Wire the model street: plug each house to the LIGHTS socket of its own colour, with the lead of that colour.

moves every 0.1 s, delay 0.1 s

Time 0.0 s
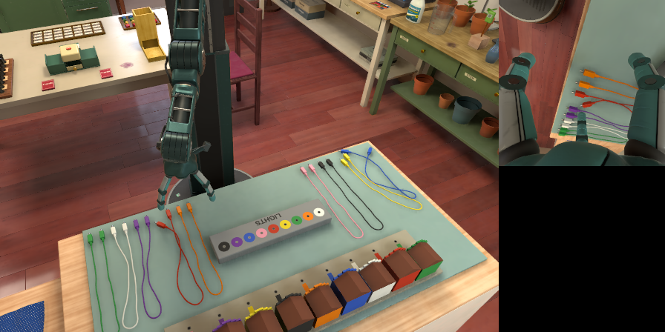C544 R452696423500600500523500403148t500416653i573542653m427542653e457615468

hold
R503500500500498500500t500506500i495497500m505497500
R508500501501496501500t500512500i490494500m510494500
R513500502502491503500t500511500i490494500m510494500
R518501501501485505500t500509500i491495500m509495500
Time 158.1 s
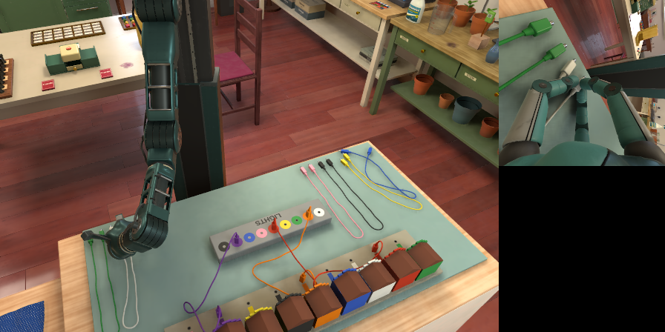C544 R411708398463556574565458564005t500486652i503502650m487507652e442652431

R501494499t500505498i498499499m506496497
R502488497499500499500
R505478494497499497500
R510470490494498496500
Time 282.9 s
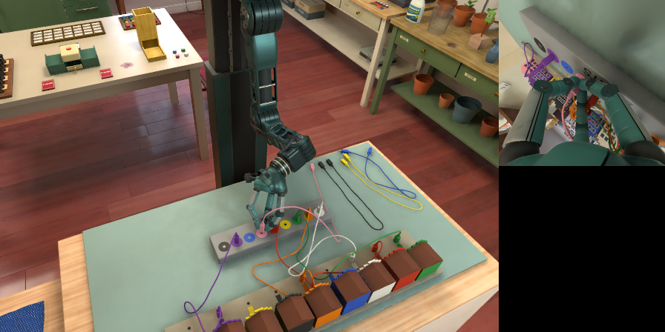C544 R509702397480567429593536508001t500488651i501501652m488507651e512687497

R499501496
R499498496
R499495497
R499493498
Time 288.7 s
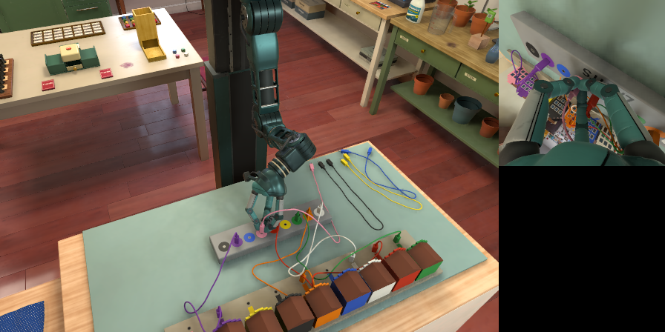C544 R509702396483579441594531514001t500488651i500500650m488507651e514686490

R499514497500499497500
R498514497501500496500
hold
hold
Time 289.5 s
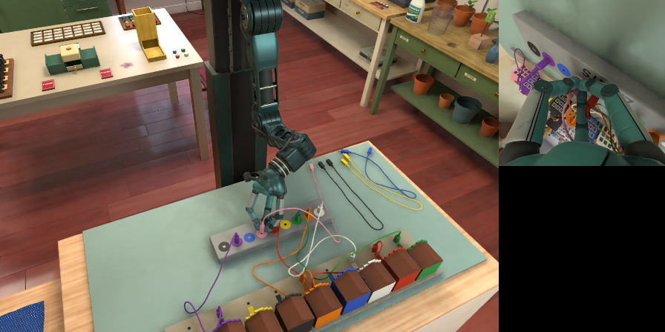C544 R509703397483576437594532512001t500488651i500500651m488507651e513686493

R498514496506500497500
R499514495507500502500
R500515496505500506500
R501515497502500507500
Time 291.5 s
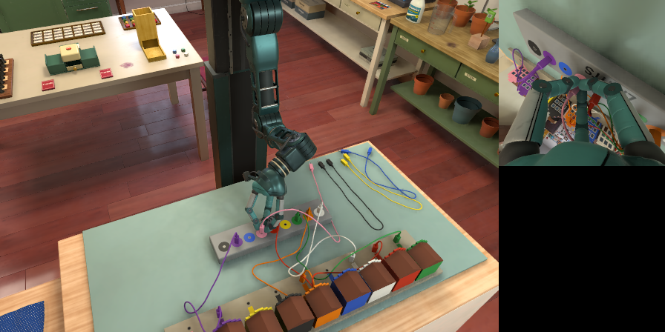C544 R509701396484578440594531514006t500486651i504502649m487507652e514686491

Rt500496501i514508504
Rt500499500i514508504m499501500
Rt500501500i515509505
Ri516509506
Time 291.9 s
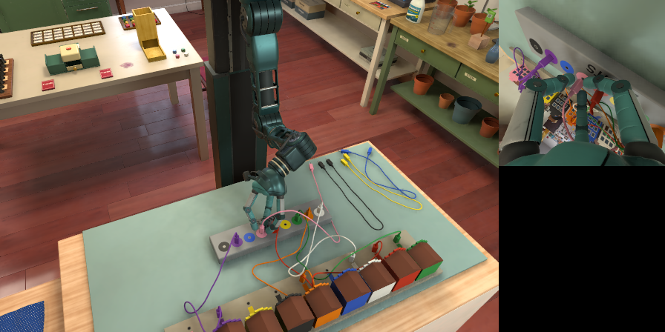C544 R509701395484578440594531514019t500479652i510506649m482511652e514686490

R500502503i517510506
R500500503i519511506
R500499502i518511505
R500499502i517510504
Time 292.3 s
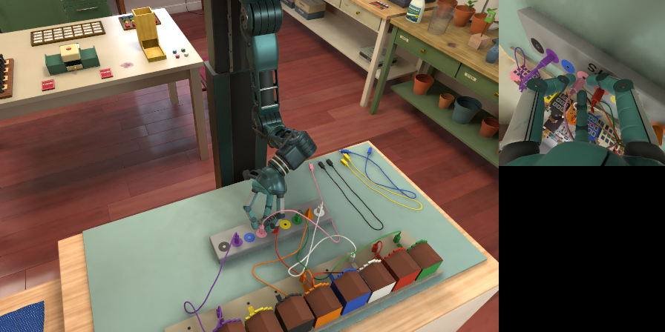C544 R509700395484578440594530514023t500480652i516509652m482510652e514686490

R500500502
Ri512507504
hold
hold
R500502500504500499500i509505503
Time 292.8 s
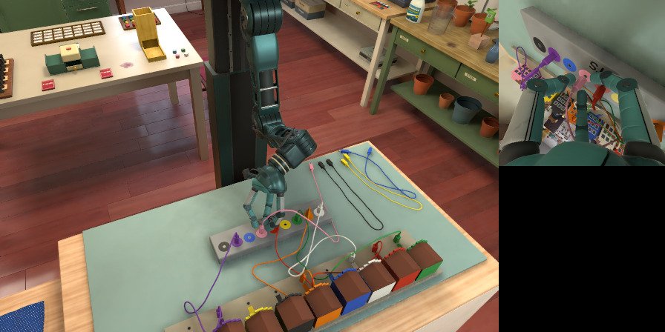C544 R509699396484578440594531514027t500479652i521512653m482510652e514686490

R500501498508501498500
R500501497510501498500i507504503
R500501497509500498500
R500501498506500498500i505503502
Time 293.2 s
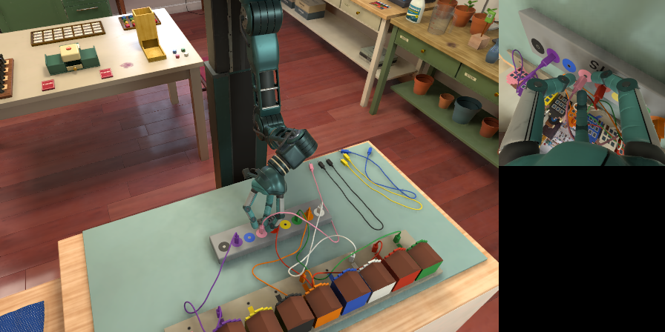C544 R509699395485583447595528516028t500479652i522513654m482510652e515684485

Ri503502501
Ri502501501
Ri501501501
Rt500503500i496498499m502499500
Rt500505500i492496498m504498500
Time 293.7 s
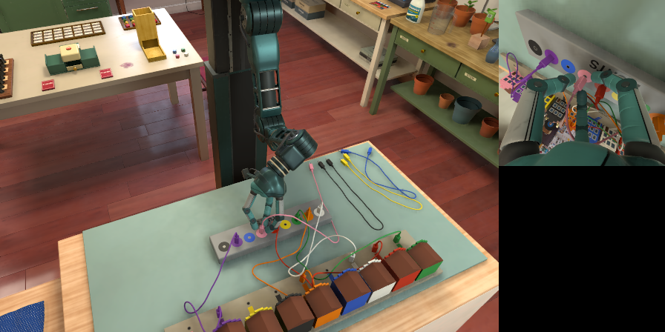C544 R509699395486586451595525517028t500479652i522513654m482510652e516683482

Rt500505500i492495498
Rt500505500i493496499m504498500
Rt500505500i495497499m504498500
Rt500499500i495497500m504498500
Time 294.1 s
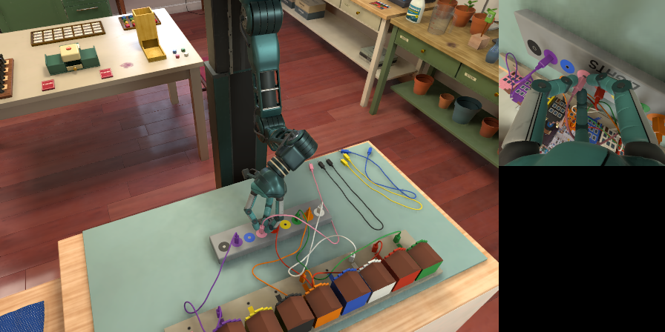C544 R509699395486586451595525517016t500485653i514508653m486508652e516683482

Rt500499500i495497500m500500499
R500500500m500500499
Ri495497500
Ri495497500
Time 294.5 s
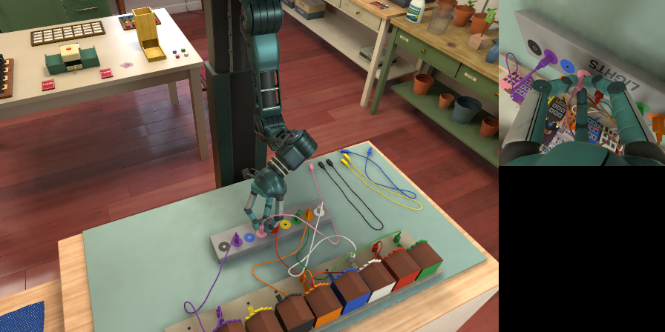C544 R509699395486586451595525517011t500484653i509505653m486508652e516683482

hold
Rt500504499i496498498m503498499
Rt500508497i493496495m508496497
Ri493496495
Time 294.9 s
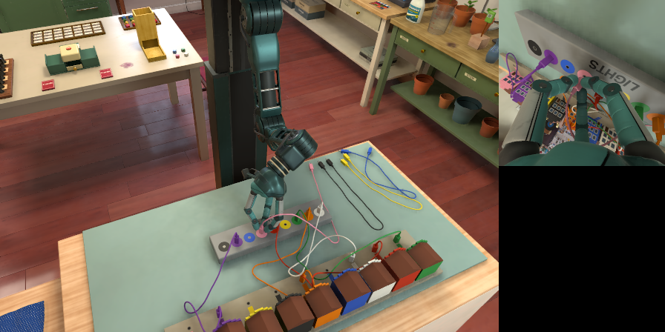C544 R509699395486586451595525517008t500485653i505503653m487508652e516683482

Rt500508497i492495495m509495496
Rt500508496i491495494m510494495
hold
Rt500509496i491495494
hold
Rt500510495i489494493m512493493
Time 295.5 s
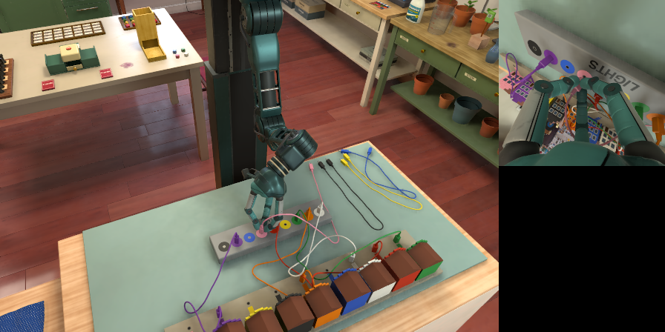C544 R509699395486586451595525517005t500487653i504503652m488507652e516683482

R500502499502500500500t500513493i486492490m515491491
R500504499503500500500i485491489m516491490
R500506499504500500500t500514493i484491489m517490490
R500508499504500499500t500515492i483490488m518490489
R500510499502500500500m519489489
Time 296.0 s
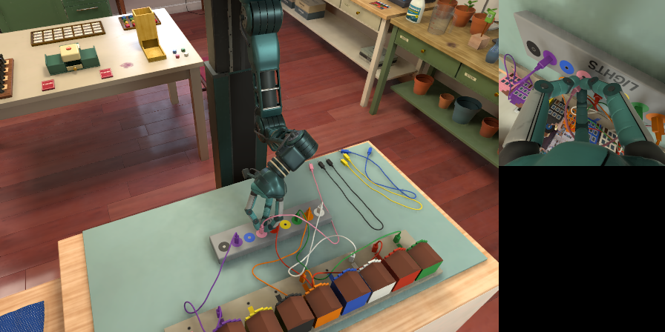C544 R509699395486588454595525518004t500487652i504502651m488507652e516683481

R500512500500500500500t500516491i482490487m520489488
R498512499501500497500t500517491i481489486m520488487
R497511497504500494500t500518490i481489485m521488486
R498510496507500497500i480488484m522487485
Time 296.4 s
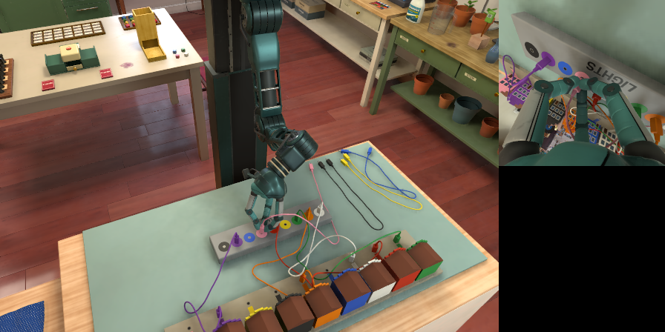C544 R509700395487588454596523518003t500488652i503502651m488507651e516683481

R500511495507500502500t500519489i479488483m523487484
R502511496505500506500
R502512498502500507500t500521488i477487481m525486483
R500511498500500502500
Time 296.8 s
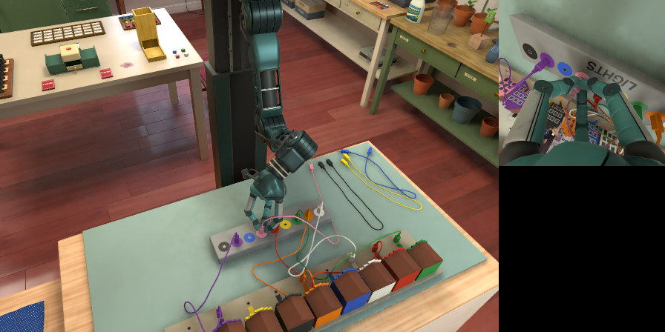C544 R509700395486590459596523519002t500488652i503501651m488507651e517681478

R498511498499499497500t500522487i476486479m526485481
hold
R499509498501500498500
hold
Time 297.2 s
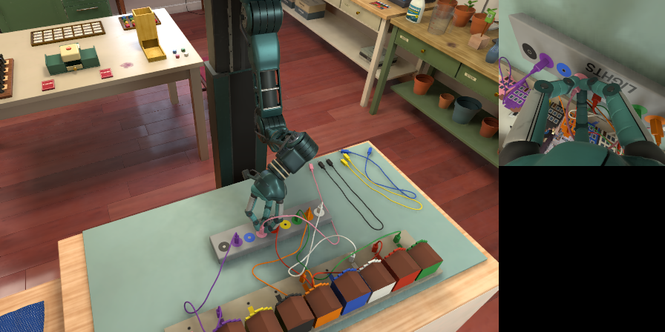C544 R509701395486589457595524519002t500488652i503501651m489507651e516682480

hold
R499502497
R499498498
R500498498
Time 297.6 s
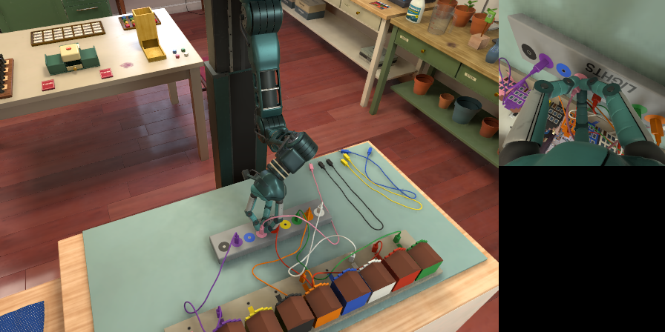C544 R509701395487590458596523519002t500488652i502501650m489507651e516682479

R500498498
hold
hold
R500499499t500520488i479488482m524486483
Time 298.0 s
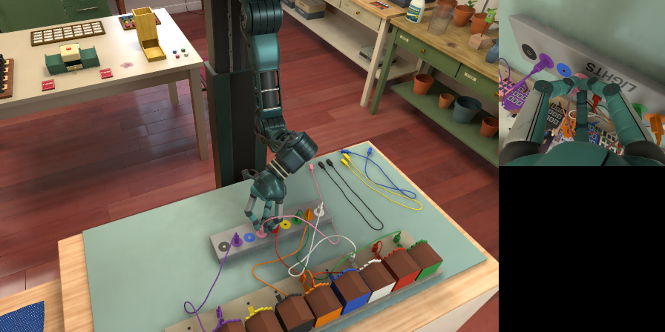C544 R509700395487590459596522519002t500488652i502501651m489507651e516682479

Rt500509494i492495492m513492492
R500499500t500497499i509505500m499500499
R500498500t500492500i515509502m494503501
R500497500t500492501i517510503m493504501
R500496500i511506503m494504502
